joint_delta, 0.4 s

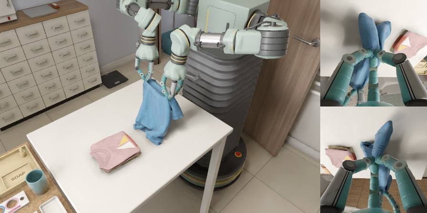R joints 101 24 -94 103 -121 100 90, 514 -55 1046, 19 6 -98, -74 66 -10, 2, tips 0 -5 147, 8 7 147, -8 7 147. L joints 109 29 -106 106 120 -87 -32, 518 103 1038, 19 -6 -98, 67 73 9, 2, tips 0 8 147, 8 -6 148, -8 -6 147. Torso joints 390. Base. Camera 1070 662 1642, -51 -57 -65, -74 67 0

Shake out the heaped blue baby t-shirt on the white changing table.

R428499489585484491579531t500527482i469480472m530480473 L446530473591467528539531t500474483i467520470m531519473 B500500500
